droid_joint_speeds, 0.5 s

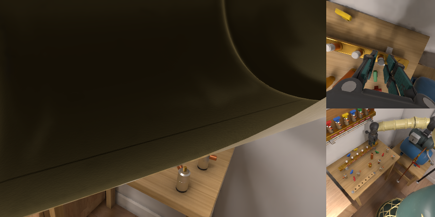R joints 100 28 73 93 93 73 -132, 816 -28 855, 12 3 -99, 28 -96 1, 28. Torso joints 561. Camera 283 -379 1131, 68 61 -40, 70 -71 9

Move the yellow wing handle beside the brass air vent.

[0.04, -0.03, 0.02, -0.01, 0.02, 0.01, 0.05, 0.75, 0.000]
